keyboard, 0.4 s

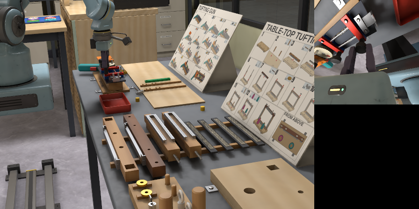R -202 358 1479, 0 100 0, -8 0 -100, 25. Base. Camera 1218, -1 33 94, 100 4 0

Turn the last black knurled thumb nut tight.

> a2 w1 e10 x10
